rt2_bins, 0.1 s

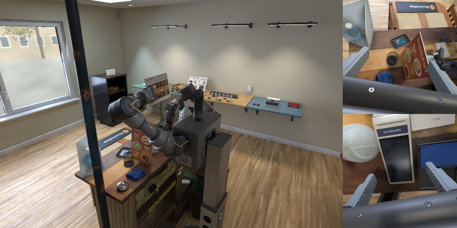R 475 -231 118, 12 8 -99, 15 -99 -6, 94. L 443 197 489, 69 -21 -70, -28 -96 0, 110. Base. Camera -484 1062 1001, 53 -76 -38, -82 -57 0

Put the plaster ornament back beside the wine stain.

0 127 125 127 133 114 132 38 128 128 128 128 128 128 0 128 128 128
